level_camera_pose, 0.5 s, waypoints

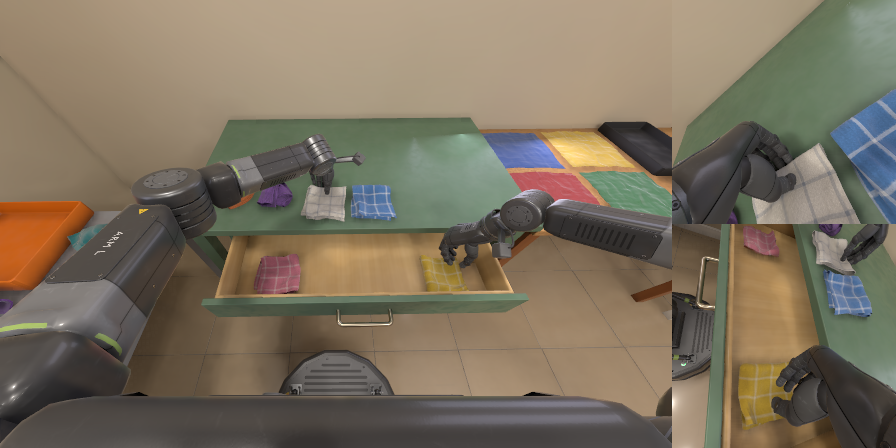R 325 565 298, 22 95 -22, -78 31 55, 14, tips 15 32 124, 21 61 125, 4 61 125, -13 62 122, -28 63 109. L -29 541 558, 1 100 -5, 1 -5 -100, 13, tips 14 -32 125, 21 -60 126, 4 -60 126, -12 -61 121, -28 -62 109. Base. Head 0 52. Camera 1417, 0 80 60, 100 0 0
R581641325522595478422531555014t500500500i500500500m500500500r500500500l500500500 L493635390501600495501495400013t500500500i500500500m500500500r500500500l500500500 B500500500 E500500

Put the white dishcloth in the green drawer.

L493636388501600495501495400000t501489499i500512499m500511499r500510500l500512500
